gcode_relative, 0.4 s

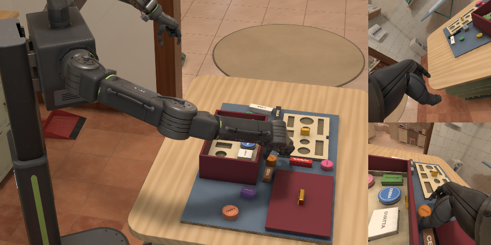R 606 -370 58, -15 38 -91, 93 36 0, 30, tips 13 10 104, 12 69 105, 6 36 62, -8 34 56, -18 32 50. L 464 198 212, 0 0 -100, -98 22 0, 32, tips 13 -8 104, 12 -70 106, 5 -37 62, -9 -34 55, -18 -33 50. Base. Camera -162 -1744 1180, 28 79 -54, 94 -34 -2

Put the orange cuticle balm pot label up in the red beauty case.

T1 G91 G1 X0.1 Y0.0 Z-10.7 A0.0 B0.0 C0.0 S30.5
T2 G91 G1 X0.0 Y0.0 Z0.0 A0.0 B0.0 C0.0 S32.3
